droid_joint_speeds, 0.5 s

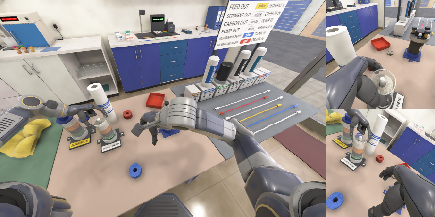R joints 12 66 -62 120 -131 98 -121, 358 61 1091, -9 16 -98, 85 52 1, 83, tips 15 -2 125, 23 96 125, 6 96 125, -10 40 66, -21 39 60. L joints 83 82 -90 82 128 -67 -22, 458 331 1043, -21 -52 -83, -92 39 -1, 64, tips 16 -8 124, 24 -86 126, 7 -87 125, -10 -43 56, -22 -42 51. Torso joints 628. Base. Head 0 46. Camera 114 2 1490, 70 0 -72, 0 -100 0

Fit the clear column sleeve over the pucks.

[0.00, 0.00, 0.00, 0.00, 0.00, 0.00, 0.00, 0.13, 0.000, 0.000, 0.000, 0.000, 0.000, 0.000, 0.000, 0.000, 0.000, 0.000, 0.000, 0.000, 0.000, 0.000, 0.000, -0.01, -0.07, -0.03, -0.03, -0.05, 0.02, -0.05, 0.48, -0.002, 0.004, 0.000, 0.000, -0.002, 0.000, 0.000, -0.002, 0.000, 0.000, 0.000, 0.000, 0.000, 0.000, 0.000, 0.000, 0.000, 0.000, 0.000, 0.00, 0.00]
